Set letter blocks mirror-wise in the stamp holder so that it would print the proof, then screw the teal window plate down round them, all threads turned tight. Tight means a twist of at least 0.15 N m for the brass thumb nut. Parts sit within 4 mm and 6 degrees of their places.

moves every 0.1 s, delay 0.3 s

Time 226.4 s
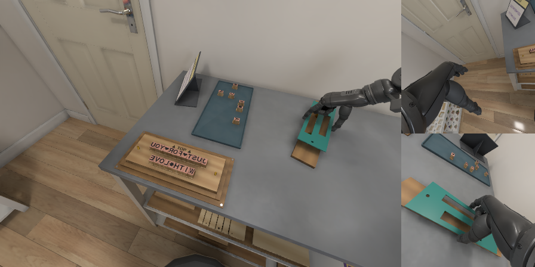C549 R609591348500600500421500561053t515501625i515594626m507543568r490540560l479539555e631547259 L404532279500600500519500402096t515512623i521394624m504394625r487393622l472396602e372516192 E488535

R457487485500512500500
R451490483500514500500t501520500m500501498r499501499l500501499
R448492482500515500500
R448492482500515501500
R448494481500515501500m500501499r500501499l500501499
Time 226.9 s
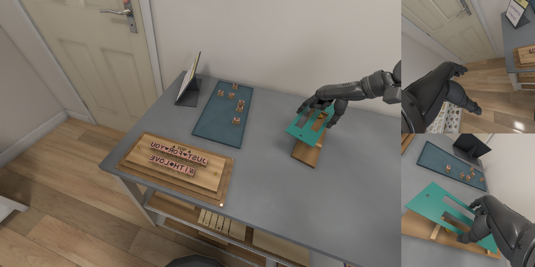C549 R595583343500600500431500572053t515501625i515594626m507543565r490541557l479540552e632548255 L404532279500600500519500402096t515512623i521394624m504394625r487393622l472396602e372516193 E488535

R448495482500515501500e496490510 Le500501500
R448496482500515501500
R449495482500516501500
R448497481499516501500
R448497482499515500500
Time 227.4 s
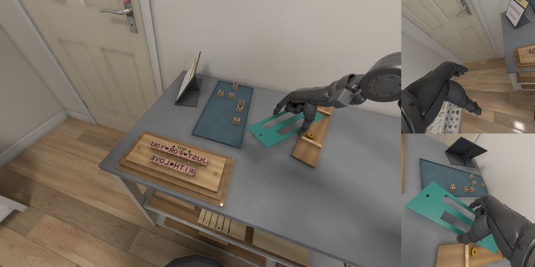C549 R568580334500600500453500588054t515501625i515594626m507545562r490542556l478542551e632547255 L404532279500600500519500402096t515512623i521394624m504394625r487393622l472396602e373516193 E488535

R449498482500515500500e471470540
R449499482500515500500e463465542
R448499482500515501500e454464543
R448499482500515501500
R449500482500516501500
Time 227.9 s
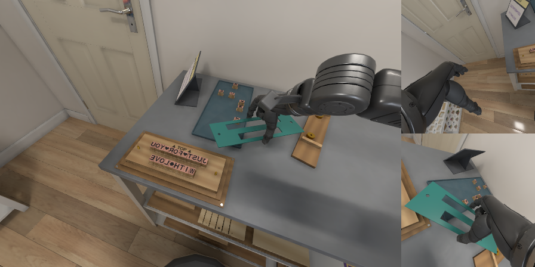C549 R544579326500600500475500597054t515501625i515594626m507545562r490542556l478542551e623535271 L404532279500600500519500402096t515512623i521394624m504394625r487393622l472396602e373516192 E488535

R449500482500516500500
R449501481499515500500t502520501r500501500e426476530
R449502482499515500500e425479522
R451503482500515501500e425485515
R453504483500514501500e430492510
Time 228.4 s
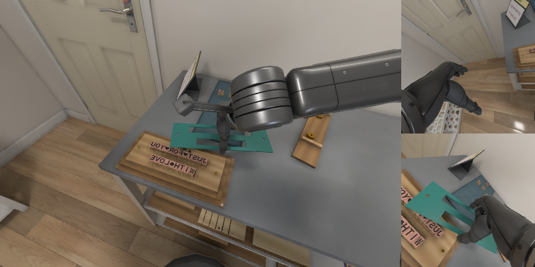C549 R514580316500600500506500600054t515501625i515594626m507545562r490542556l478542551e595518293 L404532279500600500519500402096t515512623i521394624m504394625r487393622l472396602e373516192 E488535

R460506485500512501500
R469509488500509500500
R480512492500506500500
R491516496500503501500
R498514499
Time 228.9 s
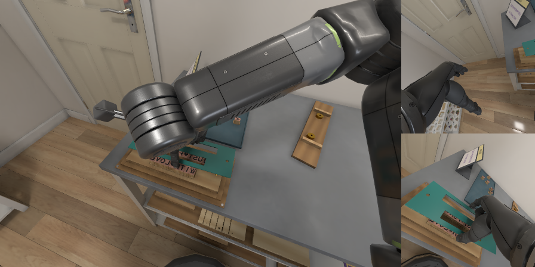C549 R492582309500600500528500596054t516501625i515594626m507545562r490543556l478542551e559512301 L404532279500600500519500402096t515512623i521394624m504394625r487393622l472396602e373516192 E488535

hold
hold
R501499499
hold
hold
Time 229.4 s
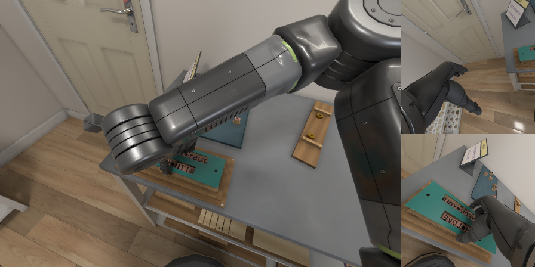C549 R486588307500600500533500594054t516501625i515594626m507545562r490543556l478542551e550515303 L404532279500600500519500402096t515512623i521394624m504394625r487393622l472396602e373516192 E488535

hold
hold
Rt500520500
hold
R503499499
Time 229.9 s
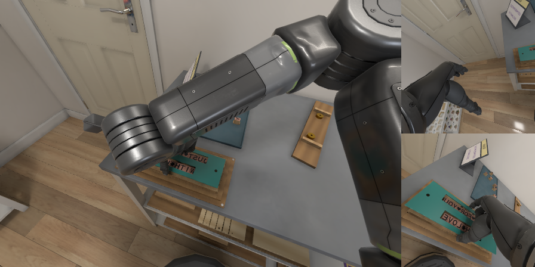C549 R486589307500600500533500594054t516501625i515594626m507545562r490543556l478542551e550515303 L404532279500600500519500402096t515512623i521394624m504394625r487393622l472396602e373516192 E488535

hold
hold
hold
R502499500500500499500
R502500499
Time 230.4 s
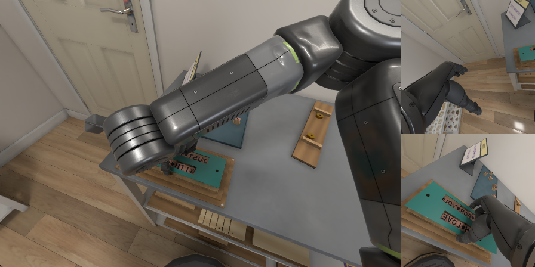C549 R487589307500600500533500594054t516501625i515594626m507545562r490543556l478542551e551515303 L404532279500600500519500402096t515512623i521394624m504394625r487393622l472396602e373516192 E488535

R502500499
hold
hold
R501499499
hold
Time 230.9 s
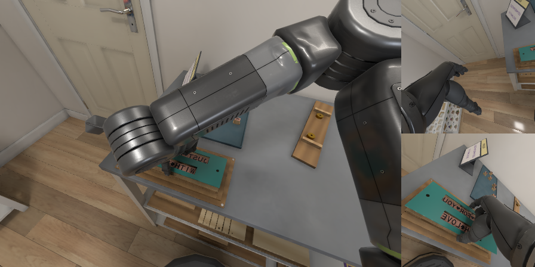C549 R487589307501600500533500594054t516501625i515594626m507545562r490543556l478542551e550515303 L404532279500600500519500402096t515512623i521394624m504394625r487393622l472396602e373516192 E488535

hold
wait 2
R500500500499500500500
hold
R500500499
R500500499
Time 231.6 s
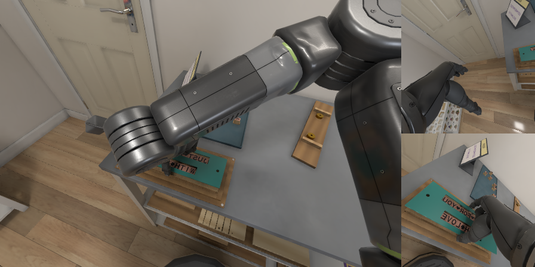C549 R487589307501600500533500594054t516501625i515594626m507545562r490543556l478542551e550515303 L404532279500600500519500402096t515512623i521394624m504394625r487393622l472396602e373516192 E488535

hold
R501500500
R501501499
R502501499
hold
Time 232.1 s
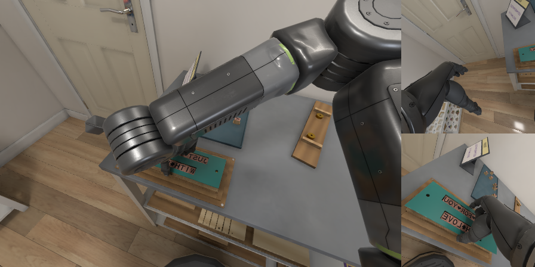C549 R487590307501600499533501594054t516501625i515594626m507545562r490543556l478542551e550516303 L404532279500600500519500402096t515512623i521394624m504394625r487393622l472396602e373516192 E488535

R502500499
R501500500
R501501500
hold
R501500499
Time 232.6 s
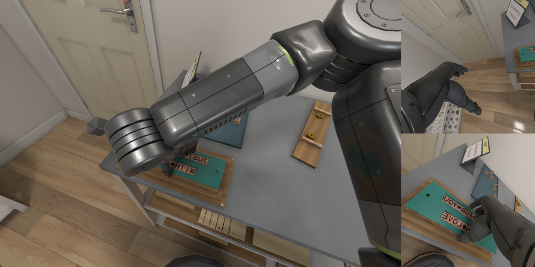C549 R487591307501600499533501594054t516501625i515594626m507545562r490543556l478542551e550516304 L404532279500600500519500402096t515512623i521394624m504394625r487393622l472396602e373516192 E488535

hold
hold
R501499499t500510501i500490501
Rt499500500i500499500
Rt500499500i500501500
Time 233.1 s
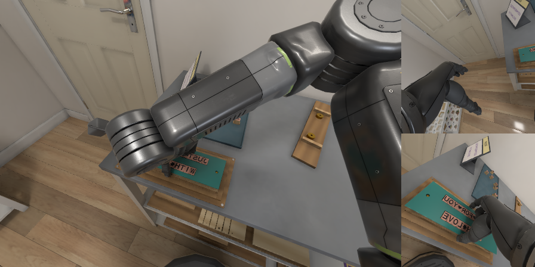C549 R487591307501600499533501594054t516501625i515594626m507545562r490543556l478542551e550516304 L404532279500600500519500402096t515512623i521394624m504394625r487393622l472396602e373516192 E488535

Rt500499500i500502500
Rt500499500i500502500
Rt500498500i500502500
Rt500496500i500502500m500499503r500499502l500499501
Rt500496500i500502500m500499506r500497503l501497503
Rt500497500i500502500r500498506l500499504
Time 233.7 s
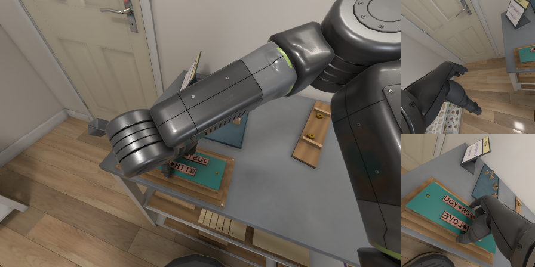C549 R487591307501600499533501594057t515498625i515597626m507545562r490543556l478542551e550516304 L404532279500600500519500402096t515512623i521394624m504394625r487393622l472396602e373516192 E488535

Rm500500506r500499504l500499503
R501497499t500499500m500500506l500501504
R501495499m500499505r500500502l501499504
R501491500i500503499l501499504
R501487500r500500502
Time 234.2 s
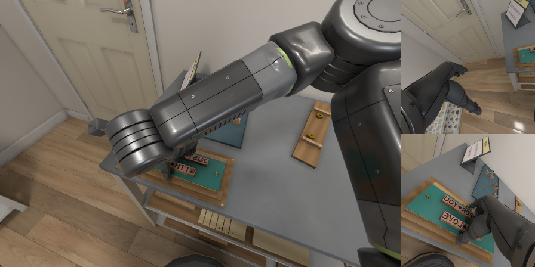C549 R487591307501600499533501594063t515493625i515599626m507544569r490540561l478540555e550516304 L404532279500600500519500402096t515512623i521394624m504394625r487393622l472396602e373516192 E488535

R501485499r500500502e503489495
R501484499r500500502e502490495
R501488499r500500502
R501493500
hold
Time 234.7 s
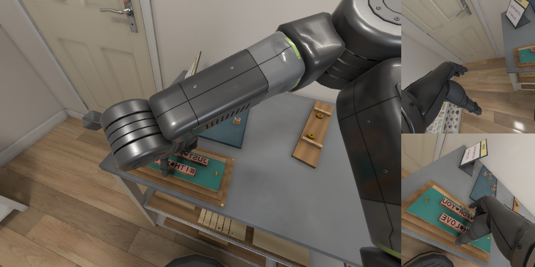C549 R487586307501600499533501594063t515493624i515599626m507543574r490540564l479539559e551514302 L404532279500600500519500402096t515512623i521394624m504394625r487393622l472396602e373516192 E488535

hold
hold
hold
hold
Rt500499500i500504499
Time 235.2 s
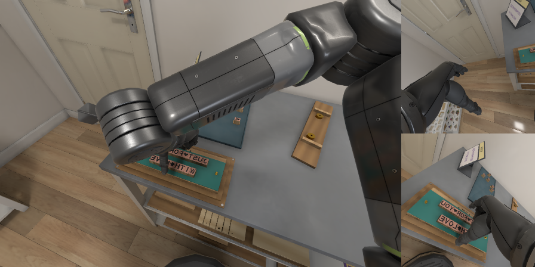C549 R487584307501600499533501594063t515493624i515599626m507543574r490540566l479539560e552512302 L404532279500600500519500402096t515512623i521394624m504394625r487393622l472396602e373516192 E488535

Rt500497499i500505498
Rt500496499i500506498
hold
Rt500498499
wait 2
Rt500499500
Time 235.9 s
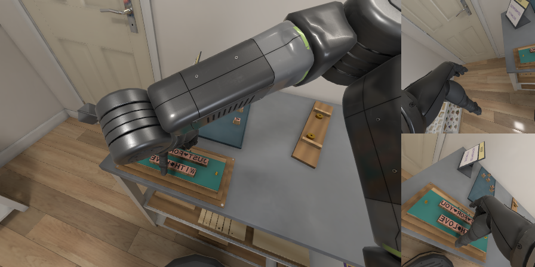C549 R487584307501600499533501594068t515489623i515602625m507543574r490540566l479539560e552512302 L404532279500600500519500402096t515512623i521394624m504394625r487393622l472396602e373516192 E488535

hold
hold
hold
R505493500501498500500t500503501i500497501
R512487502501495500500t500508501i500492501
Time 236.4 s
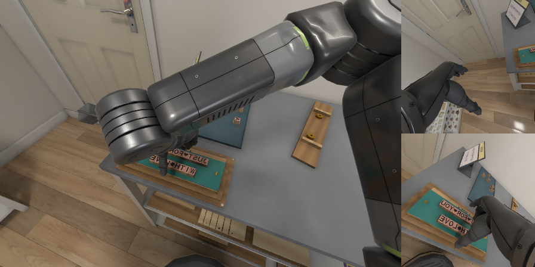C549 R487584307501600499533501594071t515487623i515604624m507543574r490540566l479539560e552512302 L404532279500600500519500402096t515512623i521394624m504394625r487393622l472396602e373516192 E488535

R525486505501490500500t500511501i500488501
R537489509500484500500t500511501i500490500
R548492512500479500500t500510498i500495498e574506491
R555495514500476500500t500511491i500493490e584515483
R558497514500474500500t500512484i500489482e591523473
R557498514500474500500t501510485i501490484
